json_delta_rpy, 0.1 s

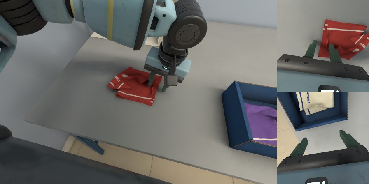R 450 -526 114, 1 0 -100, 100 1 1, 100. L 499 19 27, 1 14 -99, 14 98 14, 39. Base. Head 14 55. Camera 229 18 364, 56 14 -82, 24 -97 0

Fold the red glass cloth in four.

{"left": {"position": {"x": -0.8, "y": -7.0, "z": -0.4}, "rotation": {"roll": -2.8, "pitch": 0.4, "yaw": 0.0}}}
